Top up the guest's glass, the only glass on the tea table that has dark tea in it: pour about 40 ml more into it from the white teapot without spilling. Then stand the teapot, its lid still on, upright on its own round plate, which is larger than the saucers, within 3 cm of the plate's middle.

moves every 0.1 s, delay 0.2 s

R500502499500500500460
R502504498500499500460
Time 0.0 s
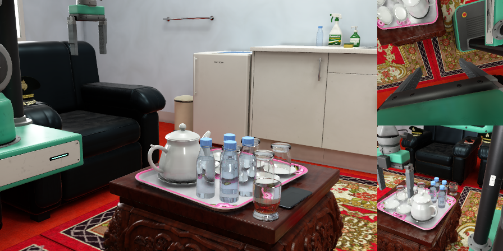C512 R418513592500600500442500419110e397455505

R505508496501497501460
R510514492502495502460
R517521487502492502460
R524528482503488502460
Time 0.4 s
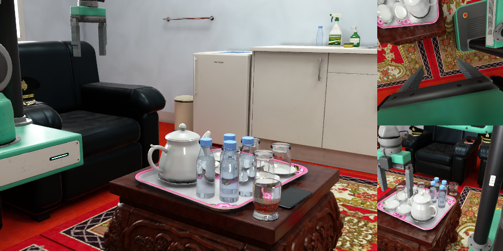C512 R420515591499600501445500417094e397456504

R529533479505485503462
R531535478506484502500
R532536477506484500500
R532536477505484498500
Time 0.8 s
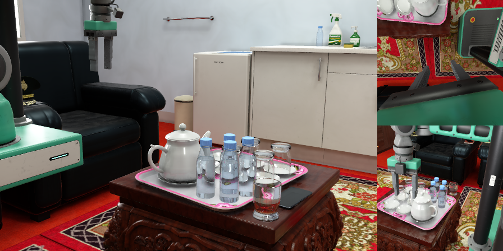C512 R431527583494600506461503408058e399462498

R532534477505484496500
R532534477505483495500e489505479
R531533476504483493500
R531532475503484492500
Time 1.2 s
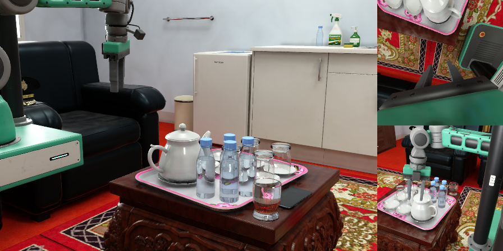C512 R445542573495599514486513402043e399475490

R529530475502484491500
R526527477501484490500
R523526477499484490500
R522525477498485490500
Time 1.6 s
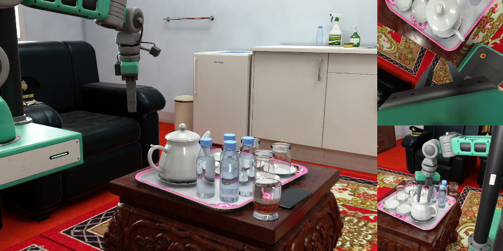C512 R458555562501598518512518402043e396472484

R520524477498485490500
R517522478497485490500
R515520480496485490500
R511518482496486491500
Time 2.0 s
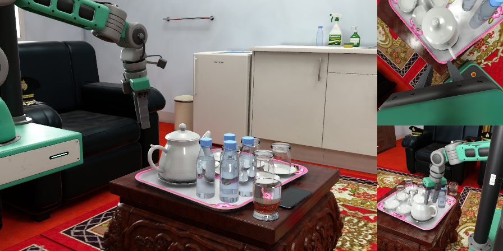C512 R467565552511598518537513408043e395471481

R509515484496487492500
R506510489497491494500
R503507493498495497500
R501504496499497498500
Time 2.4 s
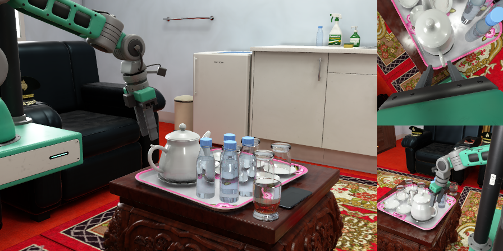C512 R472572545519597516556502417043e393471480

hold
hold
hold
hold
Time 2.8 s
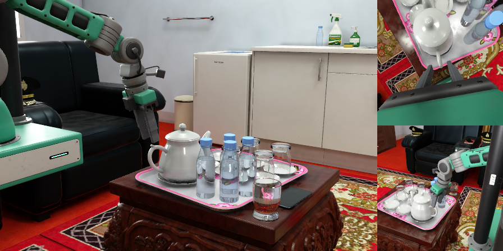C512 R472573544521596515559500419043e393470479

hold
R500502500
hold
R500502500
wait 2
R500502500
R501506501
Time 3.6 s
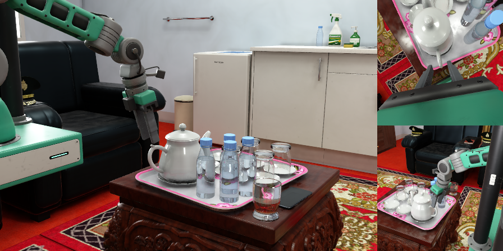C512 R472574544521597515559500419043e393470479

R502512502
R505522504
R506532505
R508540506
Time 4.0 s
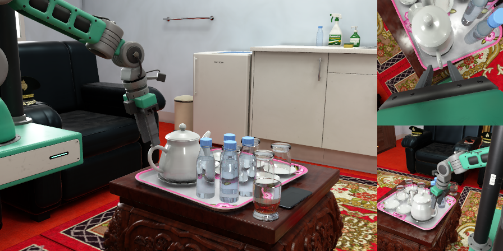C512 R473577544521597515559500419043e394471480

R509542507
R509539506
R507533505
R505522504
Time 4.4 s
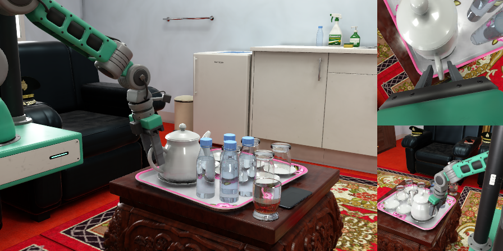C512 R476594547521597515559500419043e402475487

R503514502
R501507501
hold
hold
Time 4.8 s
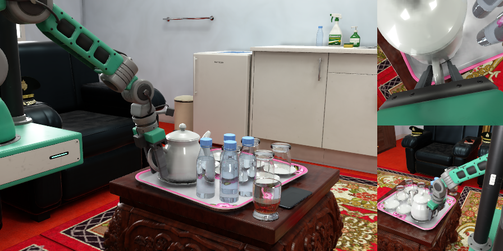C512 R478602548521597515559500419043e407480491

R500501500500500500460
R500501500500500500460
R500501500500500500460
hold
R500501500500500500465
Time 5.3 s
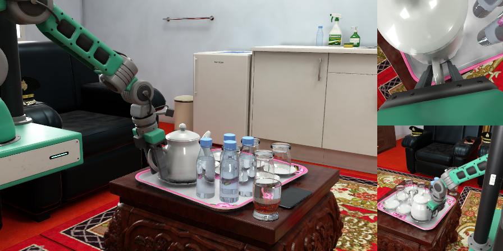C512 R478602548521597515559500419039e407480491

hold
hold
hold
hold
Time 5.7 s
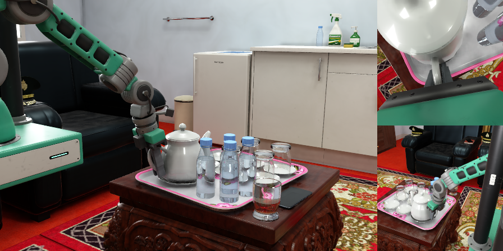C512 R478602548521597515559500419012e407480491

hold
R501497500
R501492500
R500482500501500499500
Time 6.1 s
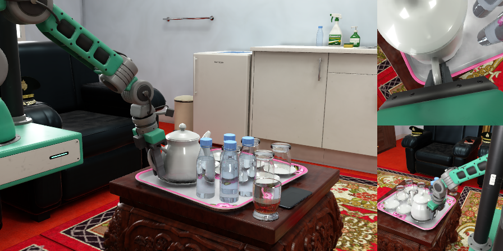C512 R478602548521597515559500419012e407480491

R501472501
R504459501504501495500
R503452499
R501442493503502496500
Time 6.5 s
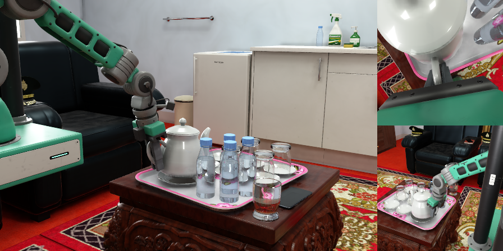C512 R477595547518597513559500419012e406478490

R500439488502503497500
R500442483502504496500
R500448478502505496500
R503452472503507496500
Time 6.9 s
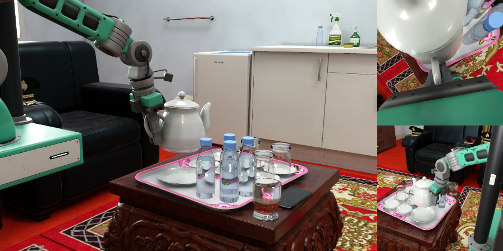C512 R476573542518597512556500417012e398468483

R508458466503508496500
R514469459502509496500
R518478455502510496500
R519487450501511496500
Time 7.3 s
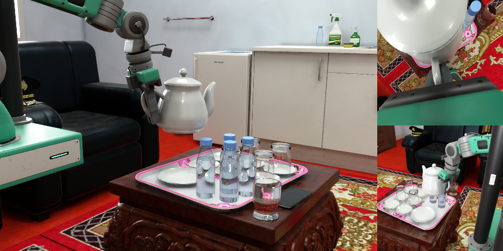C512 R477556529520597511547500412012e389462475

R519492449501512495500
R515500450501513496500
R512505453500513498500
R510511459499511501500
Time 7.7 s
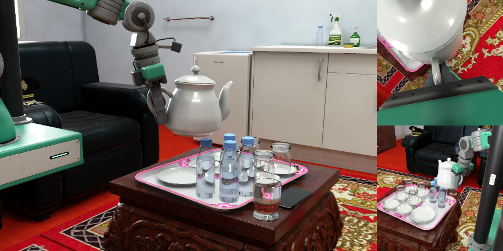C512 R483553507520598507532500405012e386461472

R511514465499509503500
R510514473499507505500
R509512480499505506500
R509510488499502506500
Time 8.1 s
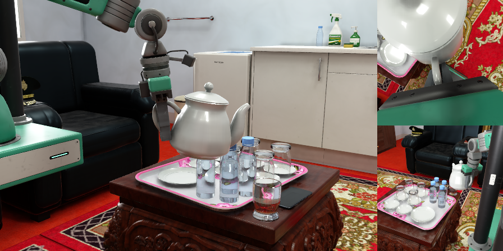C512 R487560490510599502516500401012e392461473

R507507493499501505500
R505504497499501503500
R504502499499501501500
R503501500500500499500
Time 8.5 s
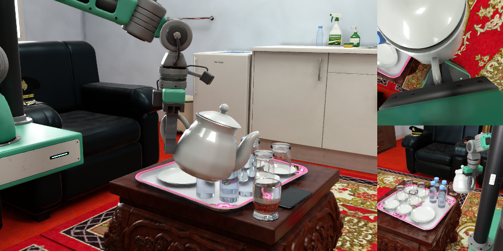C512 R489566485493600499512500401012e407464475

Re501484500
R503497500501500496500
Re497488500
R502497500500500496500
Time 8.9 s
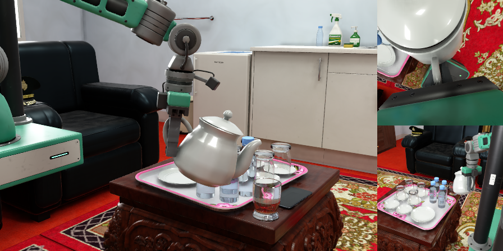C512 R489567485488599499512500401012e412465475

hold
hold
R501498501501500497500
R501500501
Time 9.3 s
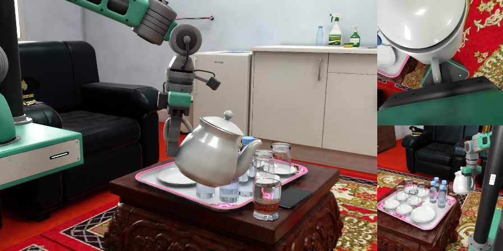C512 R489567484488599498512500401012e413463475

R501502500500500499500
R501504500499500501500
R501506501499500503500
R501506501500500503500
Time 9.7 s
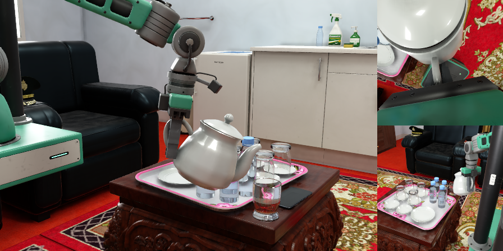C512 R489569485484599498512500401012e415464476

R502504500500500503500
R503502500500500504500
R504499501500500504500
R503496500499500504500
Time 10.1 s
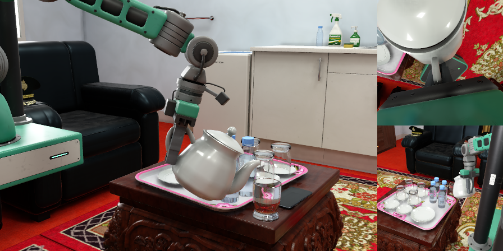C512 R489572485472596497512500401012e423468477

R504493500499500503500
R504491501500500502500
R504490501500500502500
R504490500500500502500
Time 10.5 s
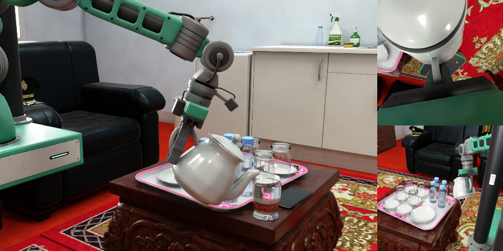C512 R490571485460592495512500401012e431473478

R505491501500500502500
R505492500500500501500
R504493500500500499500
R502494501500500498500
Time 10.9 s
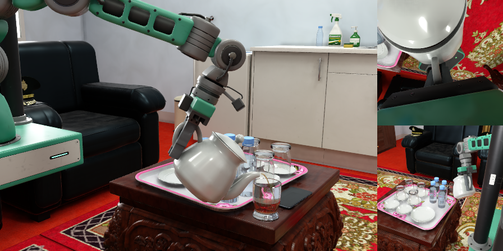C512 R491568485452588494512500401012e436476478

R502496501
Re498487501
Re498485500
Re497486500
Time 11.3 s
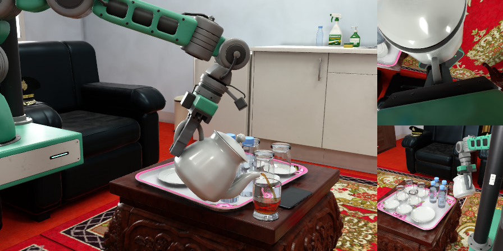C512 R491567485451587494512500401012e438477478

R502497501501500495500
Re496487501
R502497500500500495500
Re499490502
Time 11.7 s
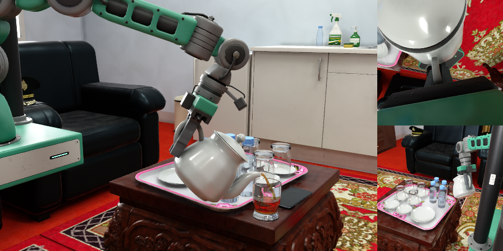C512 R491567485452587494512500401012e438476478

Re500491501
Re501491500
Re501491500
Re501491500
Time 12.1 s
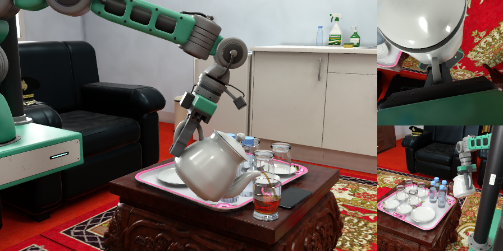C512 R491567485452588494512500401012e437476478

Re501491500
Re501491499
Re501491500
Re501491500
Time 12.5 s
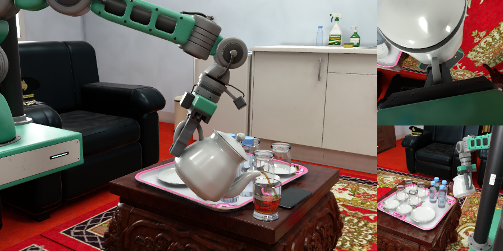C512 R491567485452588494512500401012e437476478

Re501491500
Re501491500
Re501491500
Re501491500
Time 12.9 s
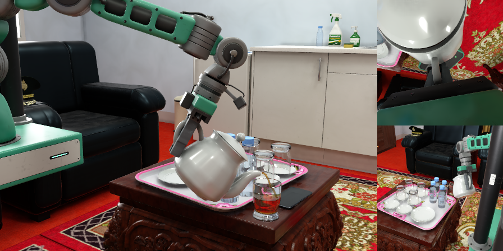C512 R491567485452588494512500401012e437476478

Re501491500
Re501491500
Re501491500
Re501491500
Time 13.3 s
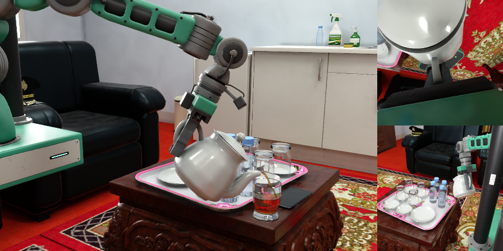C512 R491567485452588494512500401012e437476478

Re501491500
Re501491500
Re501491500
Re501491500
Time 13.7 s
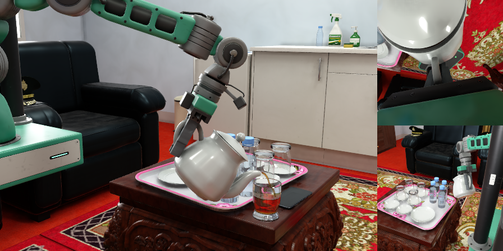C512 R491567485452588494512500401012e437476478

R501498500501500496500
R500501500501500493500
R499504500501500490500
R499504500501500487500
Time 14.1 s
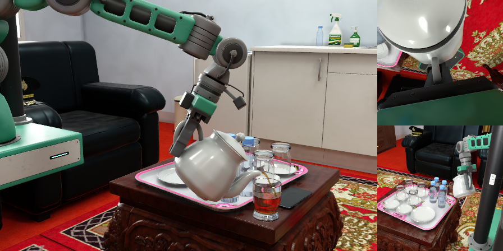C512 R491567485453588494512500401012e437476478

R499504500502500485500
R499502500502500484500
R499499499502500483500
R500495500502500483500
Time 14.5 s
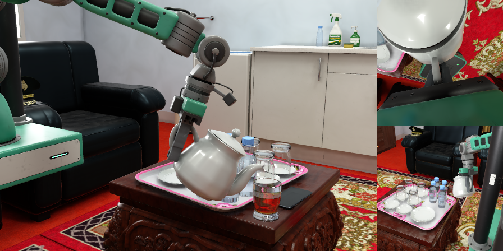C512 R490571485468595496512500401012e429471477

R501492500503500483500
R502489500503500483500
R502487500502500482500
R502486502502500482500
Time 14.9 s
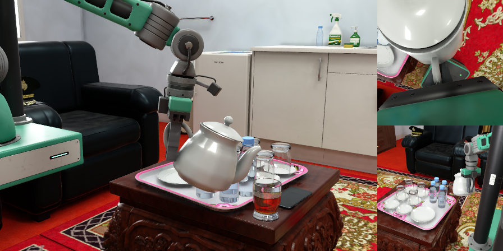C512 R489570485488599499512500401012e415464476

R501485505502499483500
R500482509502498484500
R498477516502497485500
R495474524502495487500
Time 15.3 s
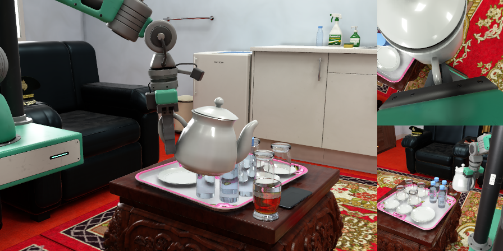C512 R489565486510599501513500401012e400459474

R492474534502493490500
R490476543502491492500
R489480550502490494500
R488486553502489495500
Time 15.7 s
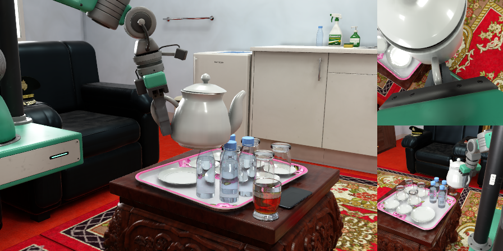C512 R486556498522597504521499402012e388457473

R487494554502489496500
R486502553502488496500
R488511550502488496500
R491522545502488496500
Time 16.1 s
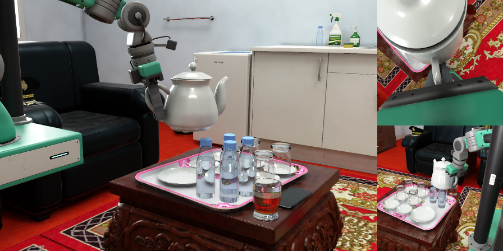C512 R480553521523597508537499407012e387456473

R496531539502489496500
R500539533502491496500
R503543527503493496500e522511520
R504544520503495496500
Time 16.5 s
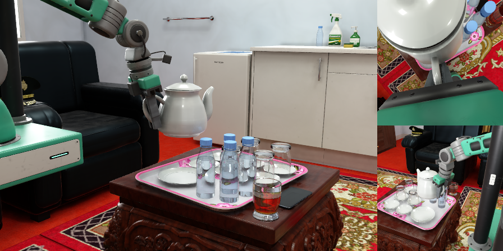C512 R477565540521597511553498415012e395458480

R504541513503497496500
R503533507
R503523504504499496500
R502514501
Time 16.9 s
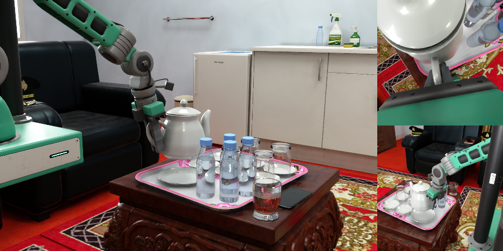C512 R477585548520597512559498419012e405465490

R503506500
hold
hold
hold
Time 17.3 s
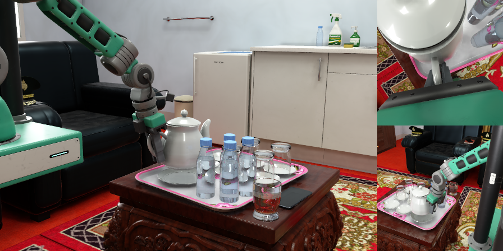C512 R478591548520597513559499420012e408468492

hold
R501497501503500496500
R502497501
hold
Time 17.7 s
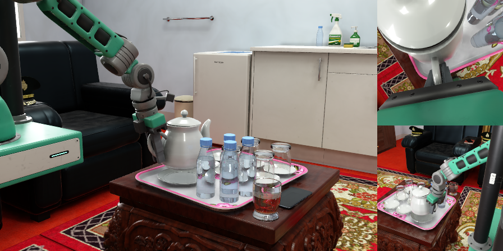C512 R478591548520597514559499419012e408468492

hold
R501496501504500496500
hold
hold
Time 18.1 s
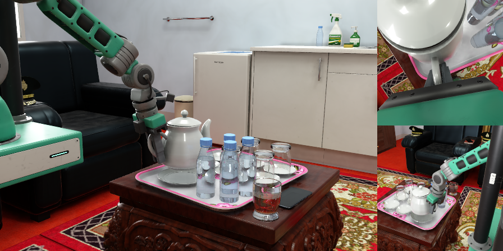C512 R478591548520597514559499419012e408468492

R500500501
R500503501
R500509501503501496500
R500513501
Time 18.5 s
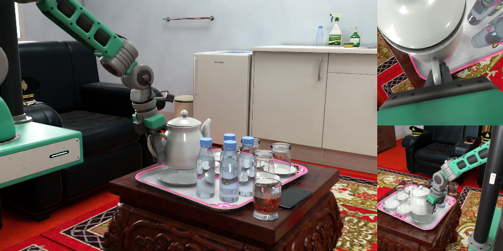C512 R478592548521597515559500419012e408468492

R499515501503501496500
R500515502
R501512501503500496500
R501509500503500496500
